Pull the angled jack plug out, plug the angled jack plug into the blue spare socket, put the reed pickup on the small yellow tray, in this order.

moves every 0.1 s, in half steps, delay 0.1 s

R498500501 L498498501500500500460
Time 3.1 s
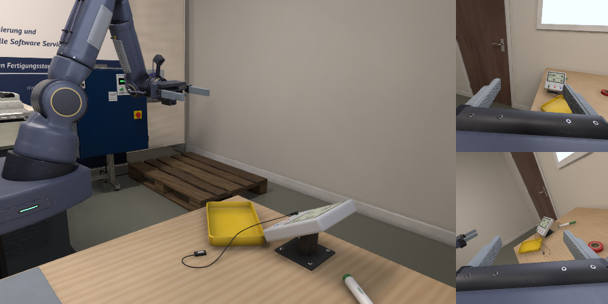C515 R420519354592507538534534412110e322451345 L477526490585507448448504415110e419454484

L503502495501500502460
L507506489504500505460
L518512477510502511500
R497498499 L528520464514504518460
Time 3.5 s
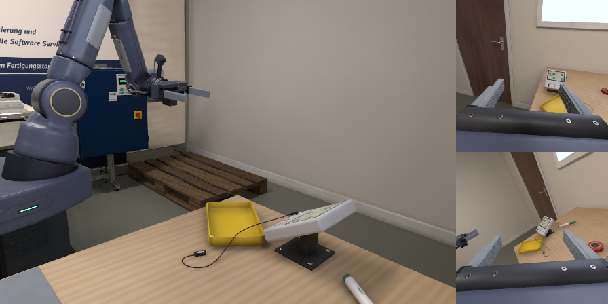C515 R420519354592507538534534412110e322451345 L479528487584512448447505415083e417452482

L537528452518504524460
L544532446521504527460
L546534441522504531466
L548536440523504533500
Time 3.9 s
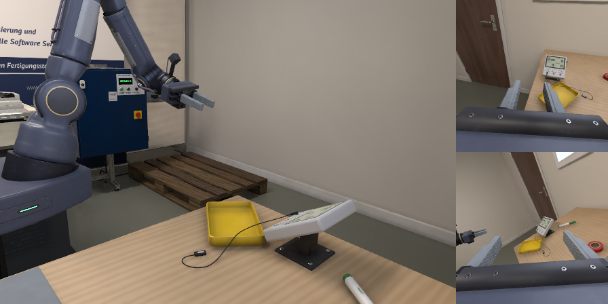C515 R420519354592507538534534412110e322451345 L488535476578535448443506418026e410449477

L547534443524504530500
L547534443524504530500
L546534441525504532500
L545534444525504532500
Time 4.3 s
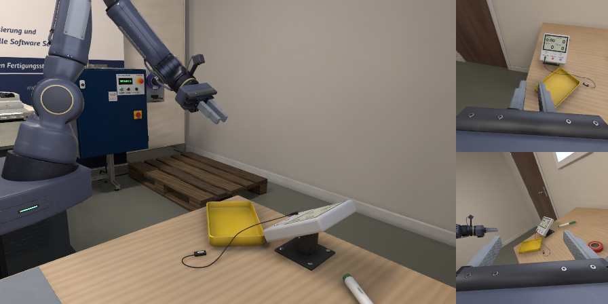C515 R420519354592507538534534412110e322451345 L498542464565560454439506421020e409449477

L544532446522504529500
L542530449521504527500
L544530448522504529500
L544530446522502529500e571520479
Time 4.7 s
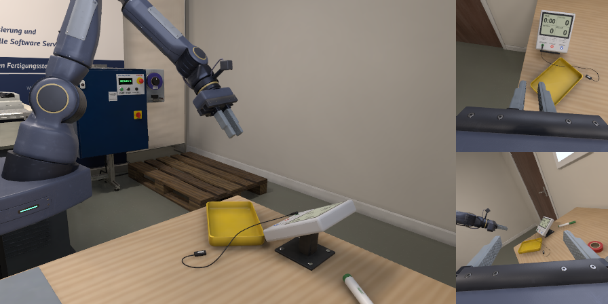C515 R420519354592507538534534412110e322451345 L508549452549579463434506425020e420452479

L544530446524502530500e579522460
L543530444524504530500e583526446
L544530448524504530500e587532438
L542530449524504530500
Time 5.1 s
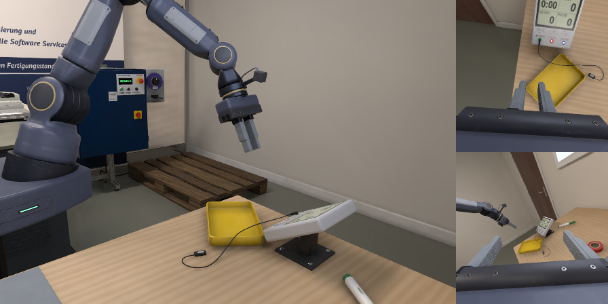C515 R420519354592507538534534412110e322451345 L518556441529593477431503428020e437458468

L544532446524504530500
R498500501 L544534446522504529500
L540536449518502524500
L536538455514502518500
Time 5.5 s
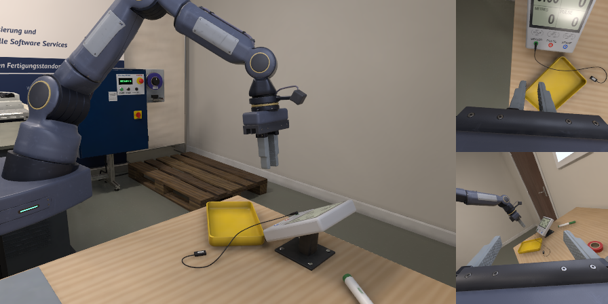C515 R420519354592507538534534412110e322451345 L527563429509599492429500430020e454470453

L530540463510502511500
L528546468506502506500
L522546476
L515538482
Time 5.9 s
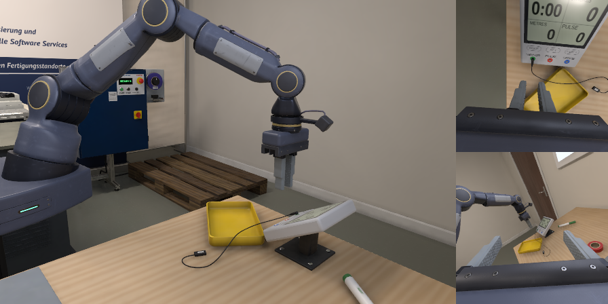C515 R420519354592507538534534412110e322451345 L533573422502600497428499431020e463482444

L510522491
L503508495
hold
hold
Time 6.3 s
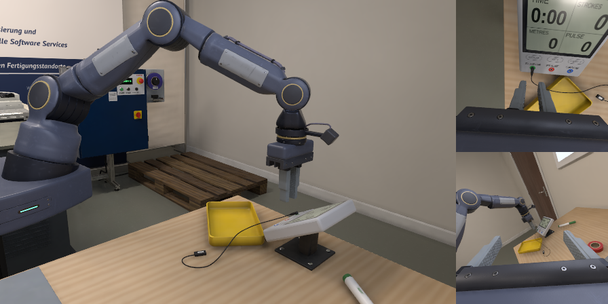C515 R420519354592507538534534412110e322451345 L535576421503600497428500431020e465485443

hold
hold
hold
L498496501
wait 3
L499504498
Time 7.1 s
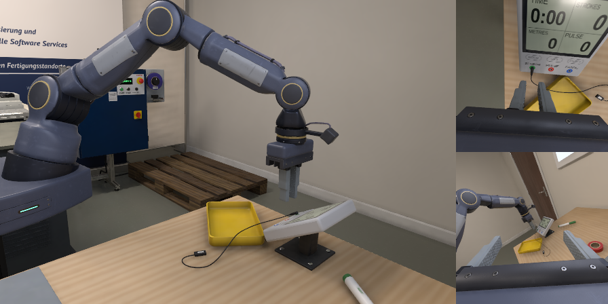C515 R420519354592507538534534412110e322451345 L535576421503600497428500431020e465484443

L503514497
L508522493502500499500
L510524493
L506518494
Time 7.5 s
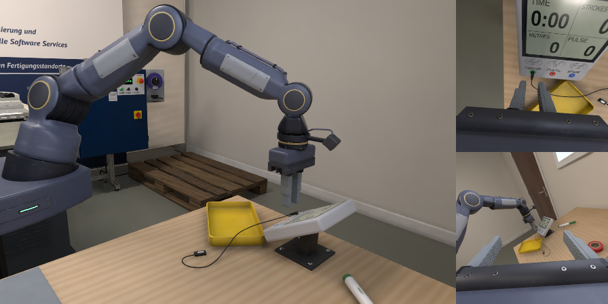C515 R420519354592507538534534412110e322451345 L537580419503600497428500431020e466488441

L503512495
L503508495
L503508497
hold
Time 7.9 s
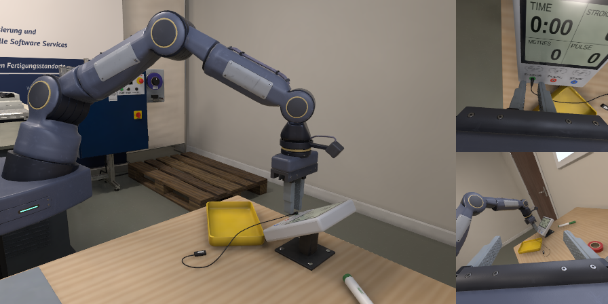C515 R420519354592507538534534412110e322451345 L538582418503600497428500431020e468491440

hold
hold
L498498501500502500480
hold
L498498501500500500500
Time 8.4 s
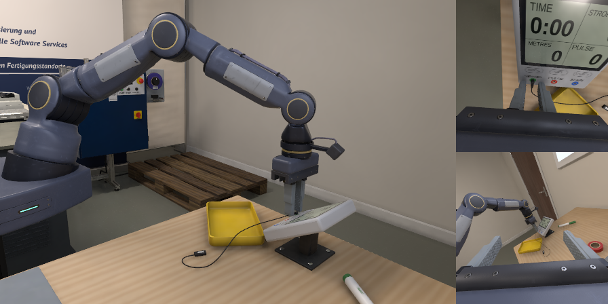C515 R420519354592507538534534412110e322451345 L538583418503600497427500431020e468491440

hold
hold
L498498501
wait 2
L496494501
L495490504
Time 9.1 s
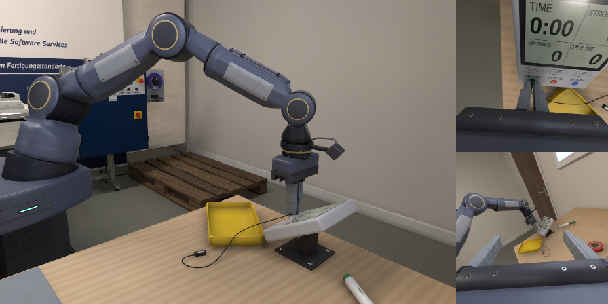C515 R420519354592507538534534412110e322451345 L538583418503600497428500431005e468491440

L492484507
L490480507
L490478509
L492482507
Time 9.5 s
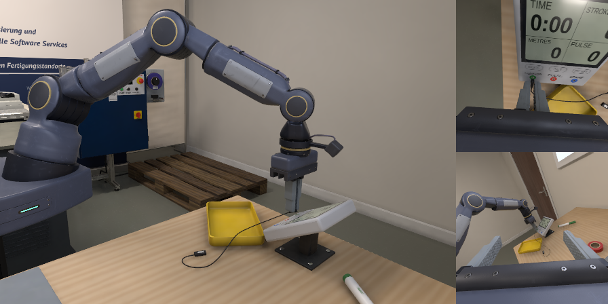C515 R420519354592507538534534412110e322451345 L537580419503600497428500431007e466488441

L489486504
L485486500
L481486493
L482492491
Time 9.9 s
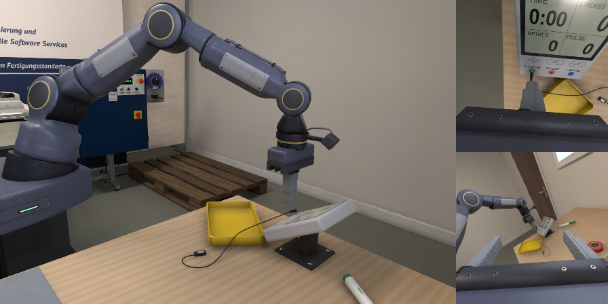C515 R420519354592507538534534412110e322451345 L535577420503600497428500431000e464484442

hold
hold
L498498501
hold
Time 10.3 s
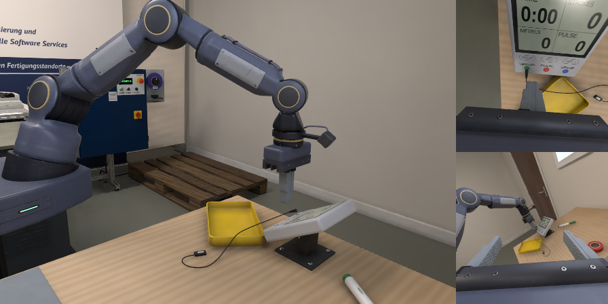C515 R420519354592507538534534412110e322451345 L533577419503600498428500431000e464484441

hold
L498498501500500500518
hold
hold
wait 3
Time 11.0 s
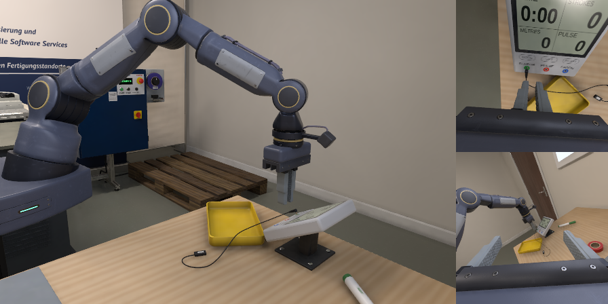C515 R420519354592507538534534412110e322451345 L533577419503600498428500431018e464484441

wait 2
L498498501499500498500
L501500502496500495500
L503500501491500492500
L505502503486500488500
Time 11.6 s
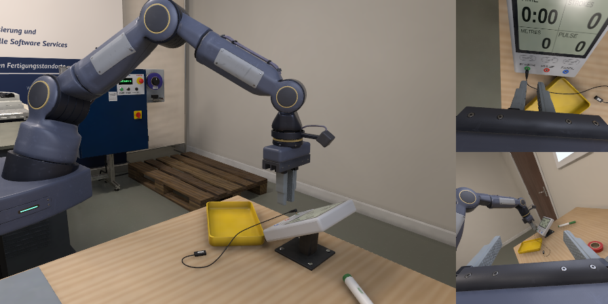C515 R420519354592507538534534412110e322451345 L533577419506600495428500431018e463482443

L509502503482500485500
L510504505479498481500
L509506501482498483500
L509506501485500486500
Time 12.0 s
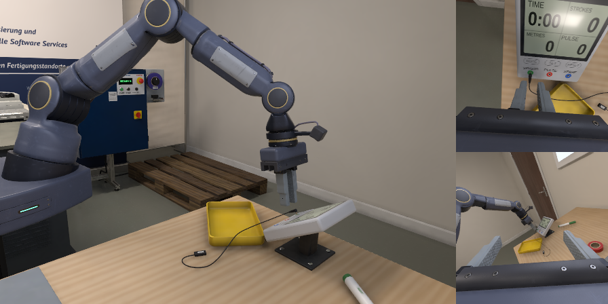C515 R420519354592507538534534412110e322451345 L536579420518597482428500430018e462479450

L508508498491500490500
L507512496
L503510495
L501504497
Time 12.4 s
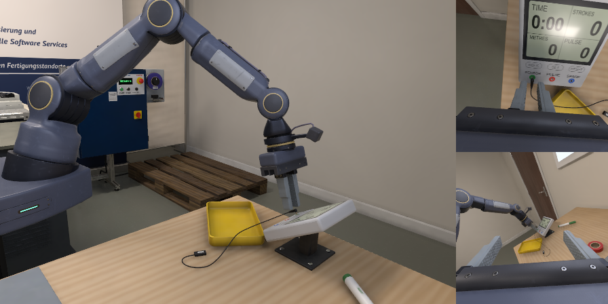C515 R420519354592507538534534412110e322451345 L537581419521595478428500430018e463481451

hold
hold
L500502500
L501504497500500500482
hold
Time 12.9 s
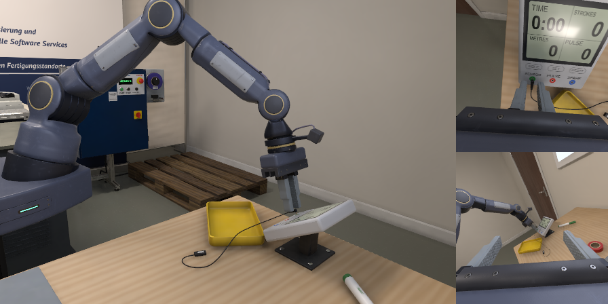C515 R420519354592507538534534412110e322451345 L538582419521595478428500430018e463481451

hold
hold
hold
hold
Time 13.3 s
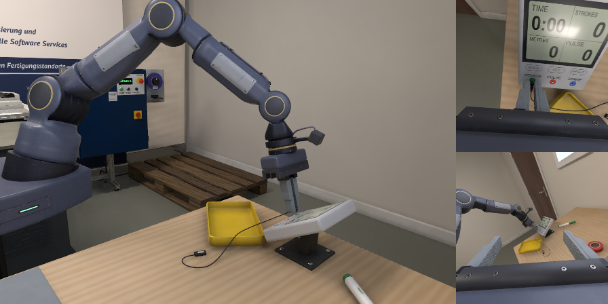C515 R420519354592507538534534412110e322451345 L538582418521595478428500430005e463481451

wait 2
L497496503
L495492504
L494488506
L492486507
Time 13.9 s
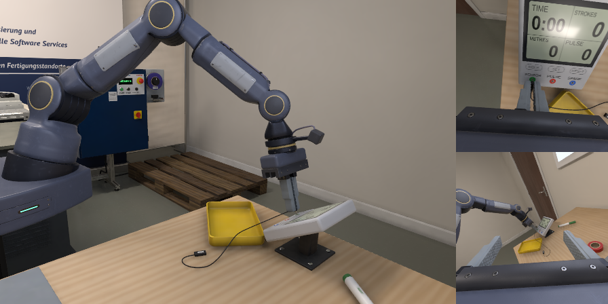C515 R420519354592507538534534412110e322451345 L537581419521595478428500430005e463480451

L494486506
L493484504
L487486500
L481488493
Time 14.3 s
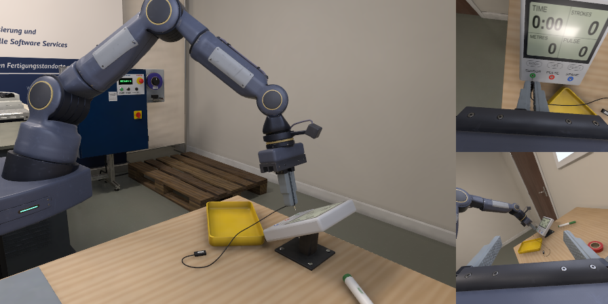C515 R420519354592507538534534412110e322451345 L536578420521595478428500430005e461478452

L474492483
L468494472
L461498464
L458498461
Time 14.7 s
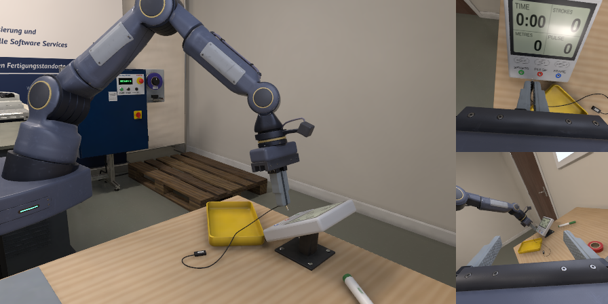C515 R420519354592507538534534412110e322451345 L530577414522595478428500430005e458474450

L461502464
L468504466
L480506477
L489508485
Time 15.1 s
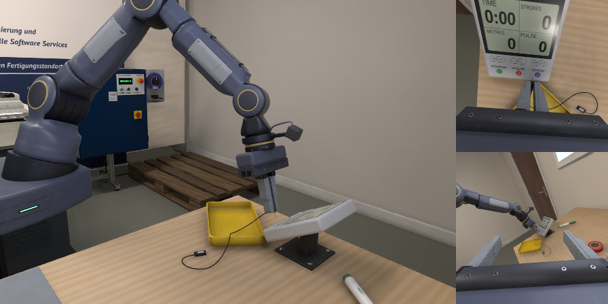C515 R420519354592507538534534412110e322451345 L523578407522595478428500430005e456472446

L497510490
L500508494
hold
hold
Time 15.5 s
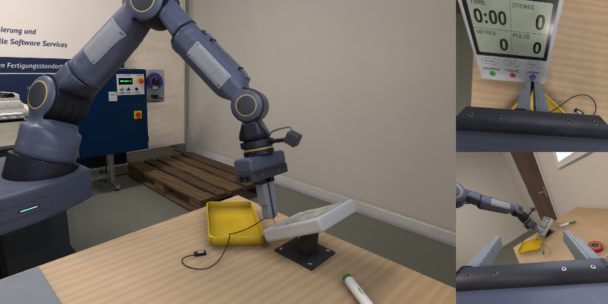C515 R420519354592507538534534412110e322451345 L523580406521595478428500430005e457473444

hold
L500500500
L501502497
L501502497
L499502498
L499502498
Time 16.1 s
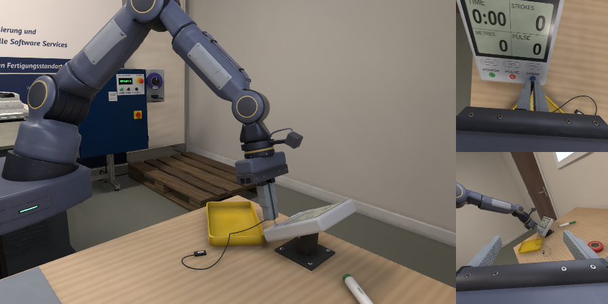C515 R420519354592507538534534412110e322451345 L524581406521595478428500430005e457474444

L500502500
hold
L500500500
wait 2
L501502497
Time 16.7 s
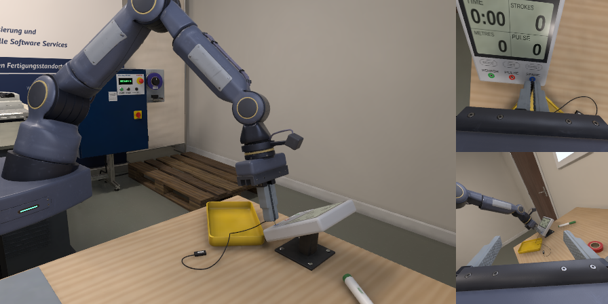C515 R420519354592507538534534412110e322451345 L524581405521595478428500430005e457474444

L503506497
L504510494
L504512494
L506514494
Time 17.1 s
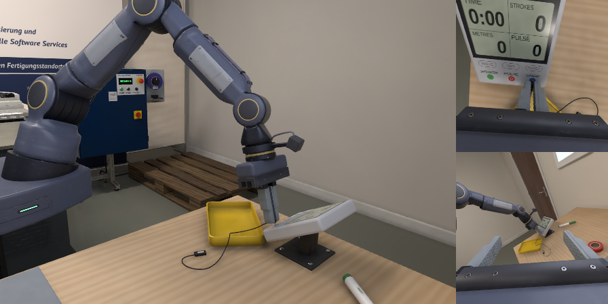C515 R420519354592507538534534412110e322451345 L524582405521595478428500430005e458475443

L506514494
hold
L503508497
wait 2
L500502500
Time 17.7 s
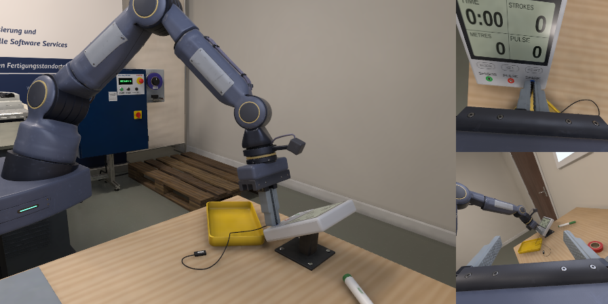C515 R420519354592507538534534412110e322451345 L525583404521595478428500430005e459476443

L498498501
L498496501
hold
hold
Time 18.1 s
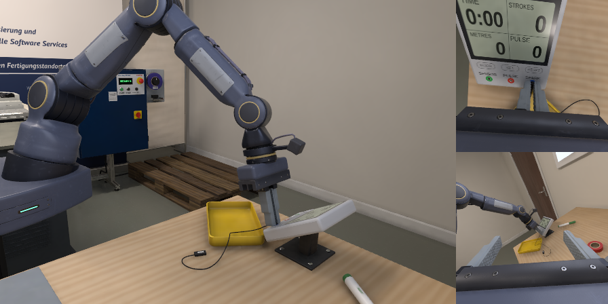C515 R420519354592507538534534412110e322451345 L525583404521595478428500430005e458476443

L498496501499500498517
hold
hold
hold
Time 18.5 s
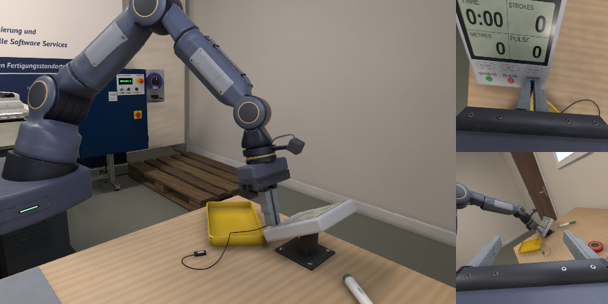C515 R420519354592507538534534412110e322451345 L525583404522595478428500430005e458476443

hold
hold
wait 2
L498500501
hold
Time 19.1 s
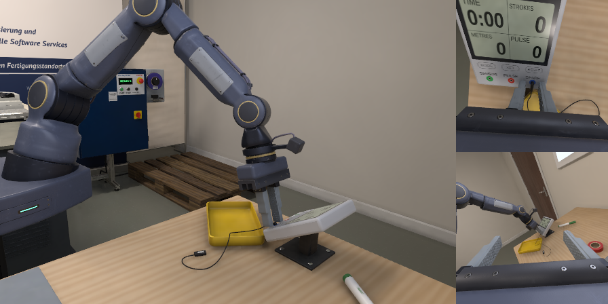C515 R420519354592507538534534412110e322451345 L525583404522595478428500430022e458476443

L498500501
hold
L498500501
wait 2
L494486506
L489474512500502500500e489484518
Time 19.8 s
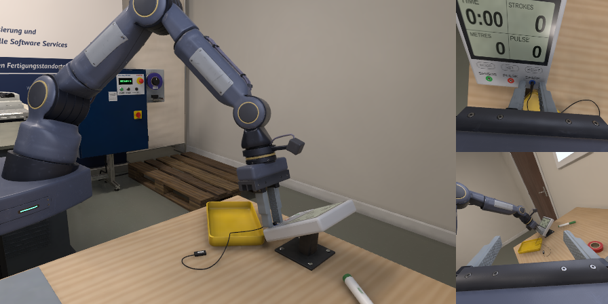C515 R420519354592507538534534412110e322451345 L524583405522595478428500430022e458475443

L478462516502506499500e480474523
L472458517506512498500
L468466510510522499500
L469480502514530498500
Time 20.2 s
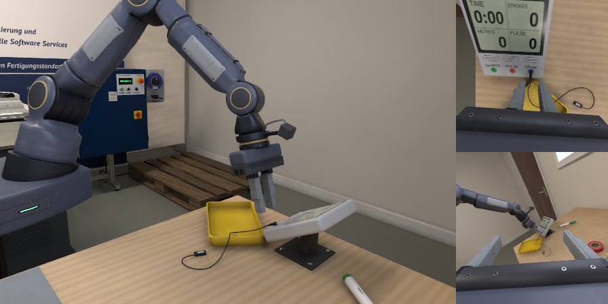C515 R420519354592507538534534412110e322451345 L519575408521596479422503437022e453469447

L472490497516536497500
L471496495517536494500
L472500492515536495500
L474500491516536497500
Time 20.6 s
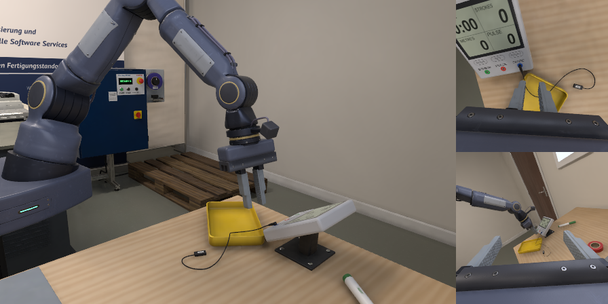C515 R420519354592507538534534412110e322451345 L514574406519597485409512460022e450467445

L474500491516536497500
L474500491517534494500
L475500493515534495500
L475500493516534497500
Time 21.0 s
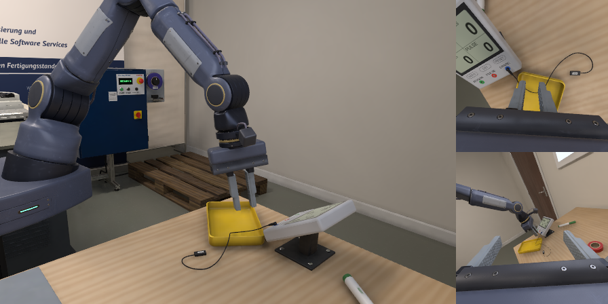C515 R420519354592507538534534412110e322451345 L509575405519598492403518487022e448466443

L474500491516536497500
L474500491516536497500
L474498491515536495500
L477498493515534495500
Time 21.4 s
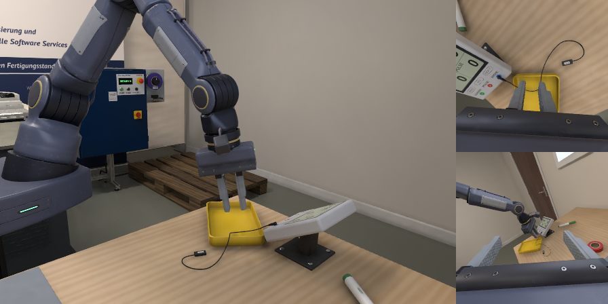C515 R420519354592507538534534412110e322451345 L504575403521598498403521515022e446464440

L477500493516534497500e495496491
L475500493518536496500e494498489
L477500493515534495500
L477500493515534495500
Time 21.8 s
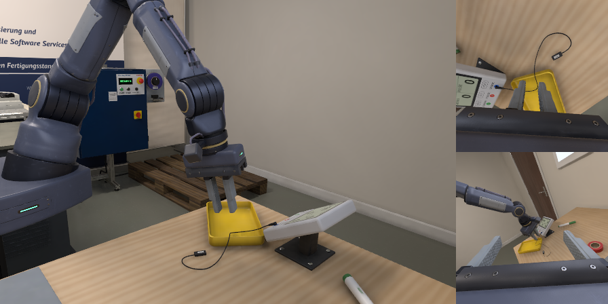C515 R420519354592507538534534412110e322451345 L499575401524597504411520541022e444463438

L476498491516536497500
L476500491518536496500
L476500491517536494500
L474500491515536495500
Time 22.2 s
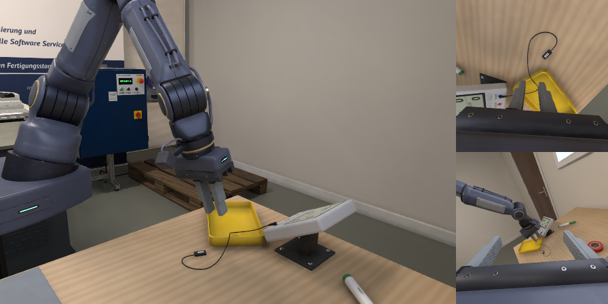C515 R420519354592507538534534412110e322451345 L494575399529595509426516565022e441462434

L477500493516534497500
L479502492516534497500
L479504492515534495500
L479506492515534495500
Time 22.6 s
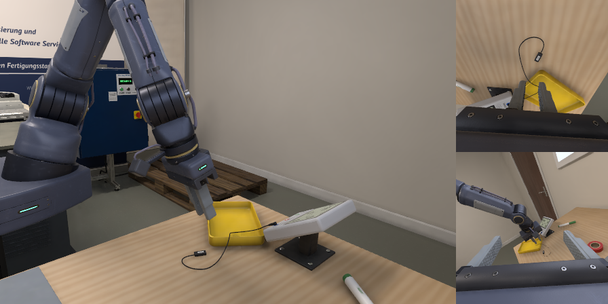C515 R420519354592507538534534412110e322451345 L490576397534593512445510583022e439462431

L479510492516536497500
L480518492516534497500
L491532497511526496500
L497544499506516498500e513524469
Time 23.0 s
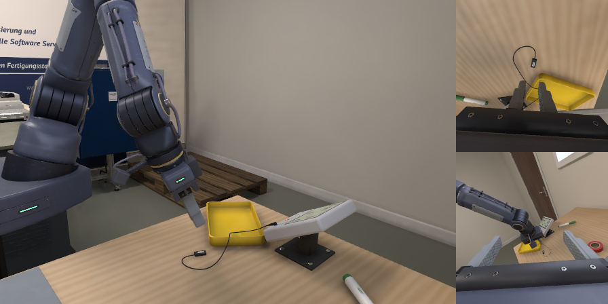C515 R420519354592507538534534412110e322451345 L486580395540591513467501594022e437463426

L503544503502508499500e519524473
L506534504
L503518503
hold
